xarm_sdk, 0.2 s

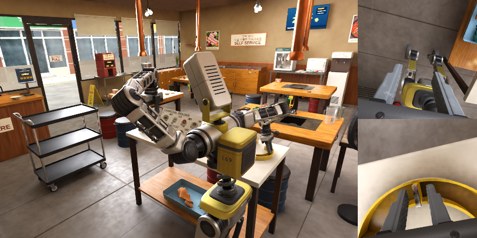R -3 -665 47, -30 0 -95, 0 100 0, 28. L 313 139 456, 0 0 -100, 0 -100 0, 46. Base. Camera -459 821 798, 63 -71 -33, -76 -65 -3
right.set_servo_cartesian([-3.1, -664.7, 47.4, 179.9, -17.7, -179.9])
right.set_gripper_position(219)
left.set_servo_cartesian([313.3, 139.4, 455.6, 179.8, -0.2, 0.2])
left.set_gripper_position(352)
base.move(0.0, 0.0, 0.0)

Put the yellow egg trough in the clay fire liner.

right.set_servo_cartesian([-3.4, -664.7, 47.3, 179.8, -17.7, -179.9])
right.set_gripper_position(2)
left.set_servo_cartesian([313.3, 139.2, 455.5, 179.8, -0.2, 0.2])
base.move(0.3, 0.0, 0.0)
